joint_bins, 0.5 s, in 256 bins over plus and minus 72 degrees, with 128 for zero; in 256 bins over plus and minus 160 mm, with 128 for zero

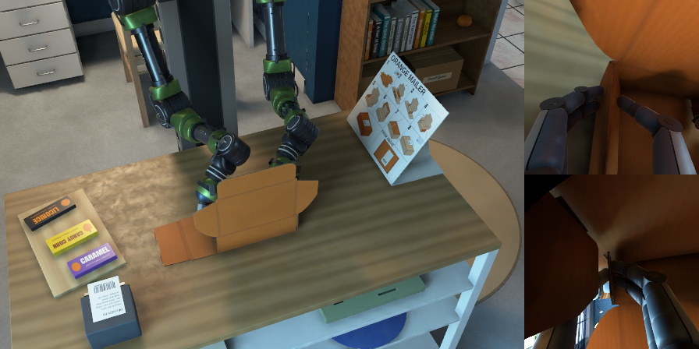R joints -18 19 87 -56 -90 -52, 698 -165 34, 71 -14 -69, 19 98 -1, 0, tips 0 -8 144, 12 6 146, -12 6 145. L joints -9 15 94 48 -61 82, 701 46 48, 70 -15 -70, 0 -98 21, 19, tips 0 15 140, 12 -19 143, -12 -23 144. Torso joints 527. Base. Camera 1705 -360 1241, -68 22 -70, 33 94 -2

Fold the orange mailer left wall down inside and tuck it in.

128 128 128 128 128 128 0 128 128 128 128 128 128 128 128 128 125 129 126 115 126 128 0 128 120 126 128 133 127 128 135 127 128 128 128 128
